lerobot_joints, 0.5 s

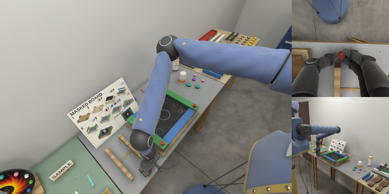R joints 86 9 -117 113 -67 -14 113, 529 80 906, 0 0 -100, 19 98 0, 11, tips 0 -18 177, 15 15 178, -15 17 178. Torso joints 890. Base. Camera 375 257 1773, 41 -53 -74, -83 -55 -7
{"j1.pos": 86.0, "j2.pos": 9.4, "j3.pos": -116.5, "j4.pos": 112.9, "j5.pos": -66.5, "j6.pos": -14.2, "j7.pos": 112.8, "grip.pos": 7, "thumb_x.pos": 0.0, "thumb_y.pos": -17.7, "thumb_z.pos": 176.9, "index_x.pos": 15.2, "index_y.pos": 15.4, "index_z.pos": 178.4, "middle_x.pos": -15.2, "middle_y.pos": 16.6, "middle_z.pos": 178.2, "t1.pos": 889.9, "forward.pos": 0.0, "left.pos": 0.0, "turn_left.pos": 0.0}

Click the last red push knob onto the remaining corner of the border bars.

{"j1.pos": 87.4, "j2.pos": 9.8, "j3.pos": -115.3, "j4.pos": 114.2, "j5.pos": -67.7, "j6.pos": -13.0, "j7.pos": 113.7, "grip.pos": 0, "thumb_x.pos": 0.0, "thumb_y.pos": -6.7, "thumb_z.pos": 172.5, "index_x.pos": 15.2, "index_y.pos": 7.9, "index_z.pos": 175.0, "middle_x.pos": -15.2, "middle_y.pos": 10.5, "middle_z.pos": 175.1, "t1.pos": 890.1, "forward.pos": 0.1, "left.pos": 0.0, "turn_left.pos": 0.0}
